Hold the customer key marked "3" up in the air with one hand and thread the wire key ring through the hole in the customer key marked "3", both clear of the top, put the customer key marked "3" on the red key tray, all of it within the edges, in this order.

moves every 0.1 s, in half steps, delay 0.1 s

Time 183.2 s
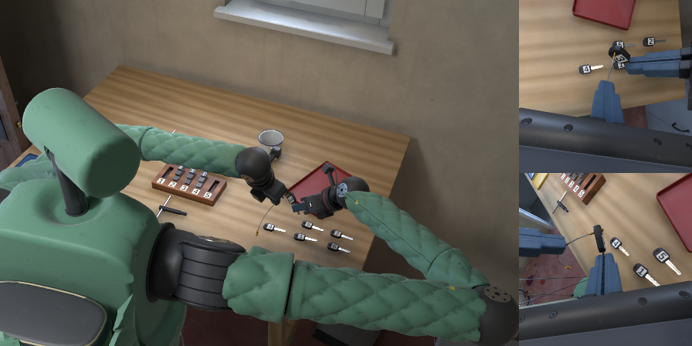C542 R524809555437566540573534560001e608745420 L512801554529591531573500432000e383775588

L513502509
L515502511
L519502515
L522502518
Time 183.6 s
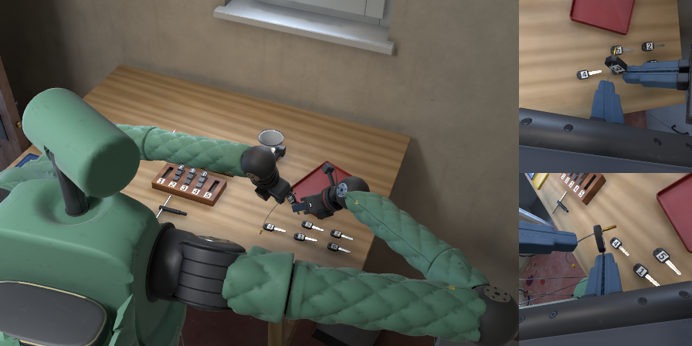C542 R524809555437566540573534560001e608745420 L515803557529591531573500432000e385775588

L512500511
hold
L496496499
hold
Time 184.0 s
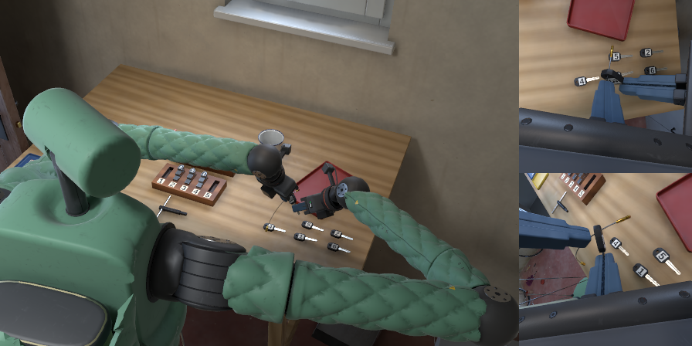C542 R524809555437566540573534560001e608745420 L518803559529591531573500432000e386775588

hold
hold
L499498499500500500516
hold
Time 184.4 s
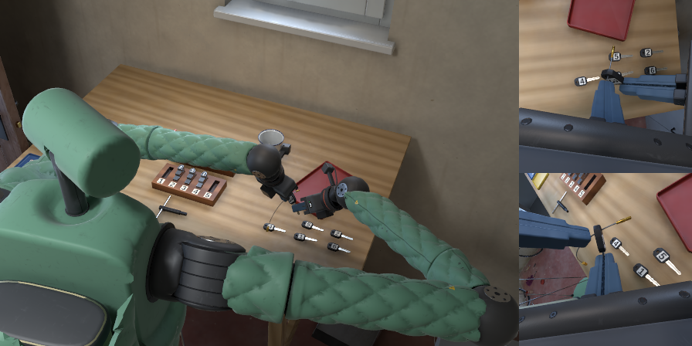C542 R524809555437566540573534560001e608745420 L518803559529591531573500432000e386775588

hold
hold
L496494499500500500503
L496486496
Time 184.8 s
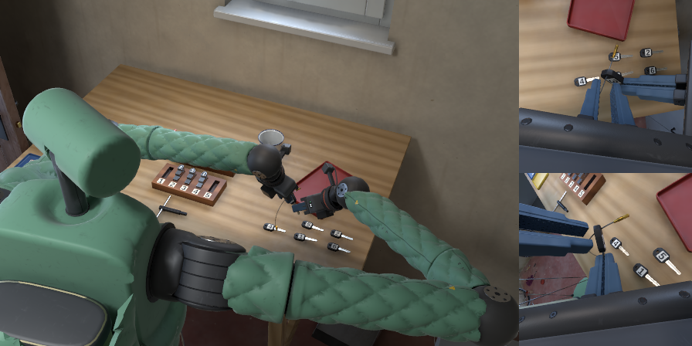C542 R524809555437566540573534560001e608745420 L518803559529591531573500432019e386775588

L493474493500500500505
L490460490
L487450488500500500505
L480448487
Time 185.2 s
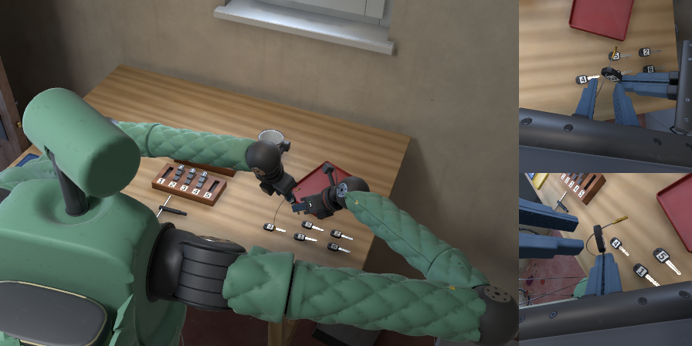C542 R524809555437566540573534560001e608745420 L517797558529591531573500432029e387771589

R497496500 L471452487
R503496511497500497500 L451460485
R515498525491498497500e501520537 L430468484
R526498543486496498500e501528558 L416474485
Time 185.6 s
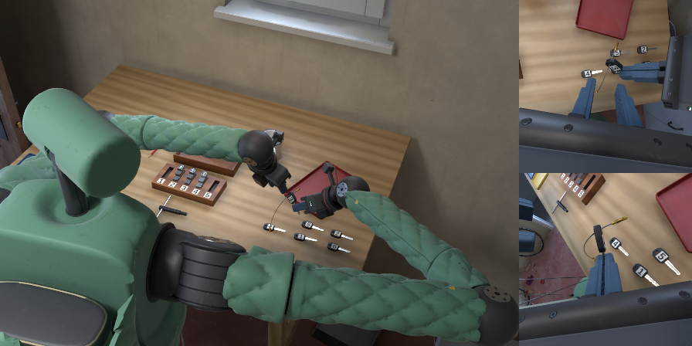C542 R525809557437568538573534560001e608747423 L509788555529591531573500432029e381768591

R534498554483494495500 L415480486
R537500560481494494500 L430486487500500500500
R539500558480494495500 L449490488e462482511
R539498555480496495500 L473494491e481478509
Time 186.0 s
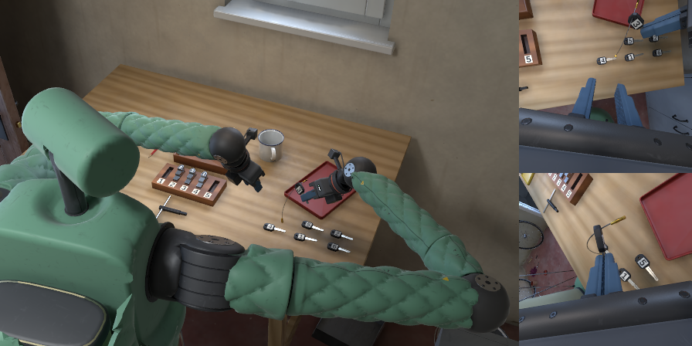C542 R533810569438574526571540558001e607754438 L493785552529590531573500432029e369766593

R539498558481496494500 Le497490503
R539502558481494494500
R537504560480494495500
R536504558480496495500
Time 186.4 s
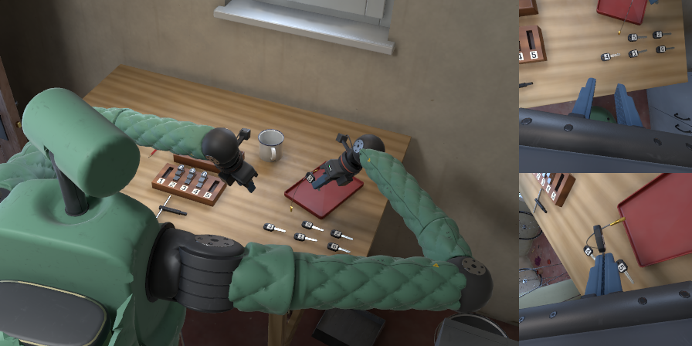C542 R543811583440579512571546554001e604759455 L491784552529591531573500432029e369765594

R535504557481496494500 L496496499
R537506557481494494500
R537506557483494495500e470510600
R539508558483494495500
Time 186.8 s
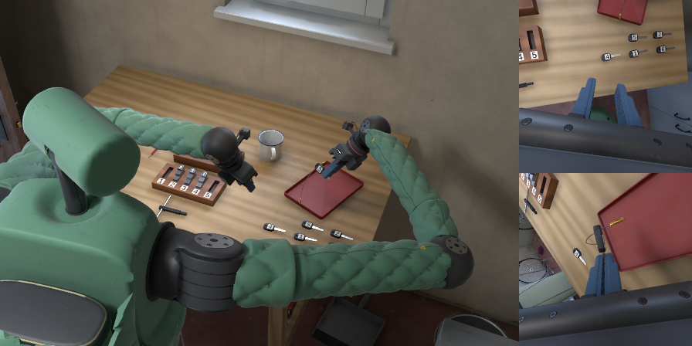C542 R551813596442582498570551550001e599762473 L491784552529591531573500432029e369765594

R539508555481496494500
R528506543486496495500
R518502530490496496500
R509500514
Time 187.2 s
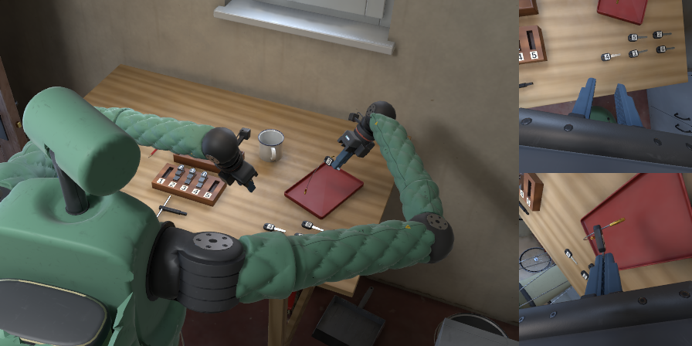C542 R559815607445582486570555546001e593762489 L491784552529591531573500432029e369765594

R501496501
hold
hold
hold
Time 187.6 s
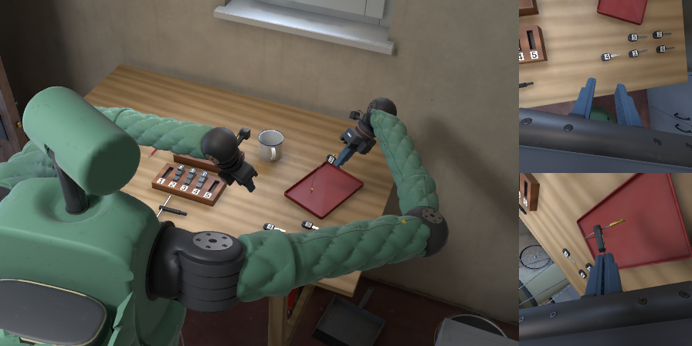C542 R559815608446582484570555546001e593762489 L491784552529591531573500432029e369765594

hold
hold
hold
hold
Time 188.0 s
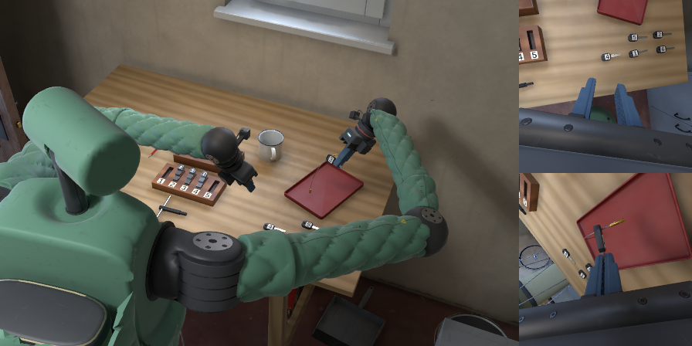C542 R559815608446582484570555546001e593762489 L491784552529591531573500432029e369765594

hold
R499518499
R499540499499500499500
R496548499
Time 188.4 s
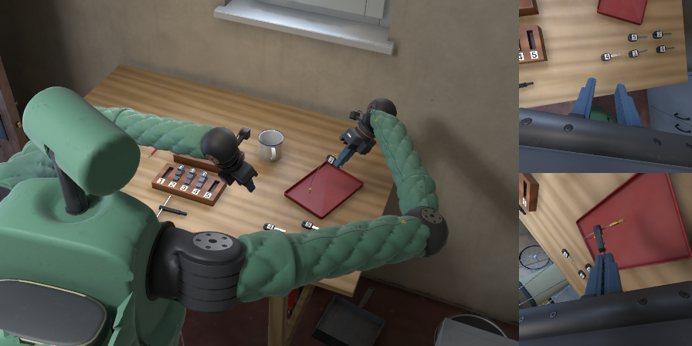C542 R560818608446583484570555546001e592764490 L491784552529591531573500432029e369765594

R494546497
R491544495
R488538492
R488532489
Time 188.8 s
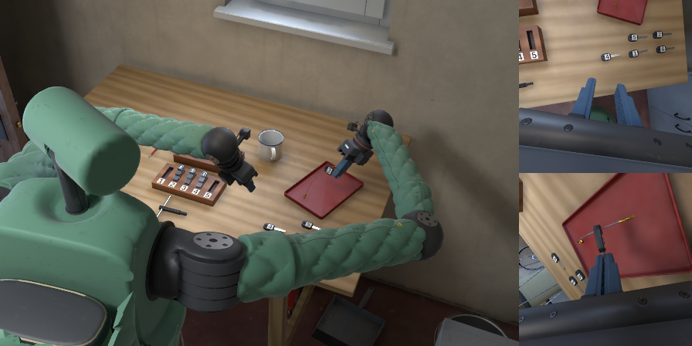C542 R559829608446583484570555545001e591768490 L491784552529591531573500432029e369765594

R485530489
R484528491
R484524491
R484518491
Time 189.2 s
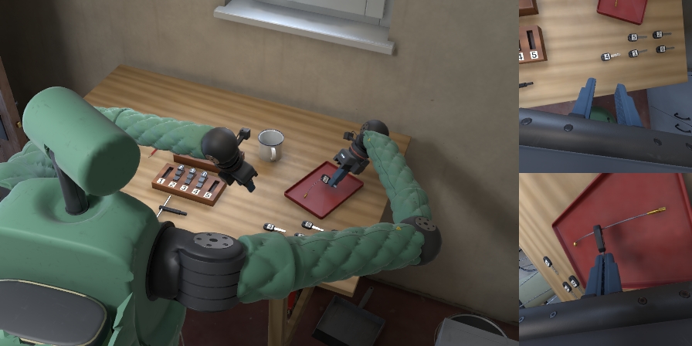C542 R556836606446583484570555545001e590770489 L491784552529591531573500432029e369765594

R487512493
R491504495
R496498496
hold
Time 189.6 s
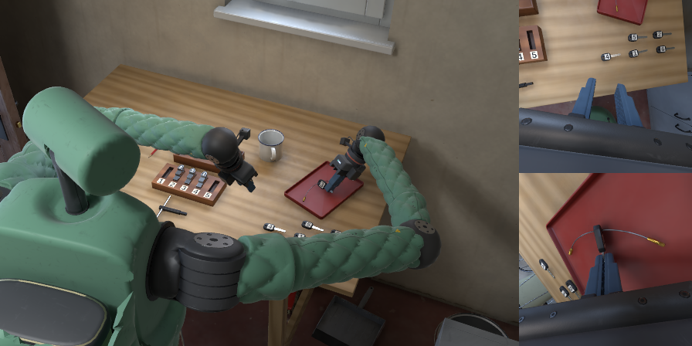C542 R554839605446583484570555545001e590771488 L491784552529591531573500432029e369765594

hold
R499496499
hold
R500496497
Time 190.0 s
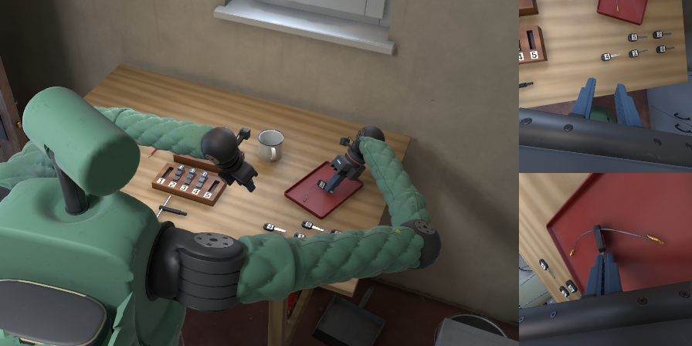C542 R554839605446583484570555545001e590771488 L491784552529591531573500432029e369765594

hold
hold
R499496499
hold
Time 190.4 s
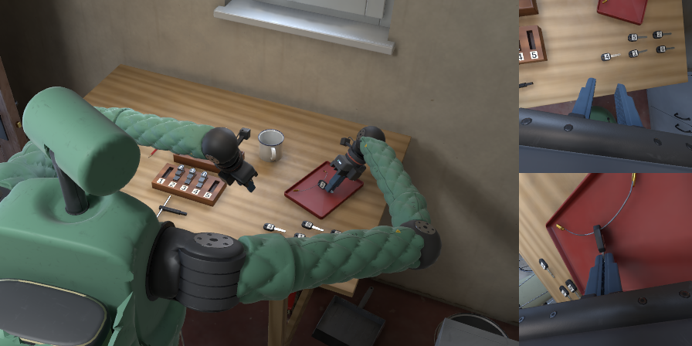C542 R554839605446583484570555545001e590771488 L491784552529591531573500432029e369765594

hold
R499496499500500500512
hold
hold
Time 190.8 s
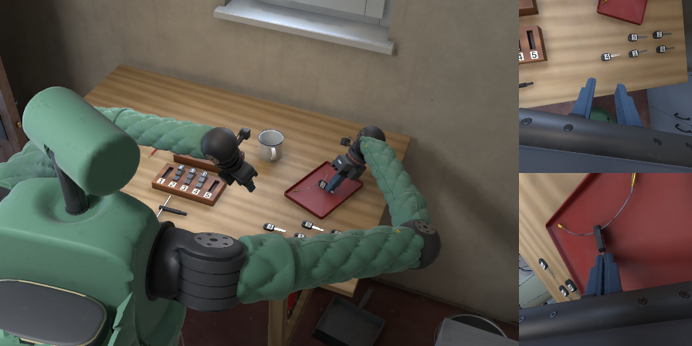C542 R555839605446583484570555545004e590771488 L491784552529591531573500432029e369765594

hold
hold
R500488500
R507480501
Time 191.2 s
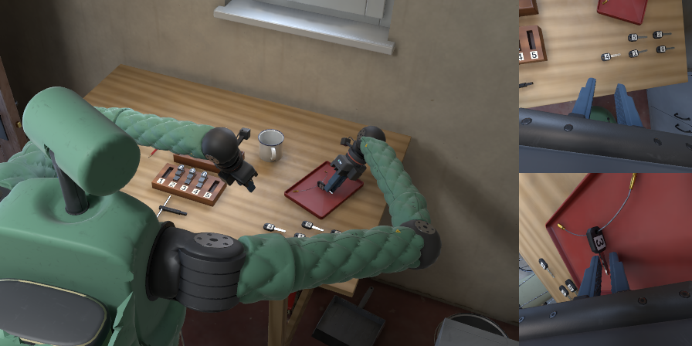C542 R555838605446582484570555545013e590771488 L491784552529591531573500432029e369765594

R514472502
R519466504
R519460504
R518456501500500500511
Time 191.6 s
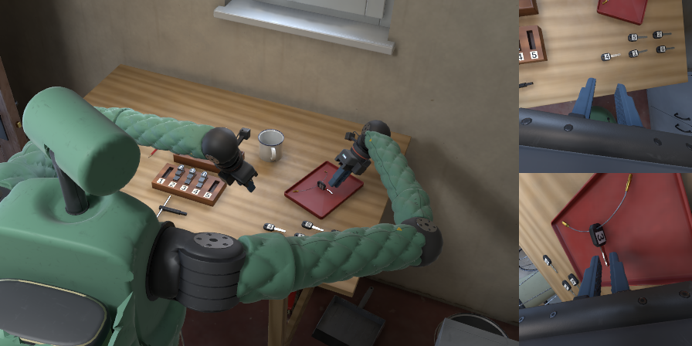C542 R559832606446583484570555545013e591769488 L491784552529591531573500432029e369765594

R525440496
R532422492500500500521
R534412490e506464508
R534410490500500500527
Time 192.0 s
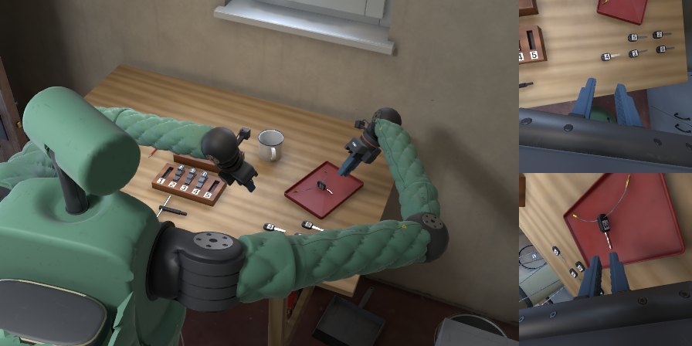C542 R566817605446582484570555545013e594762486 L491784552529591531573500432029e369765594

R528424493
R518448495
R508470497
hold
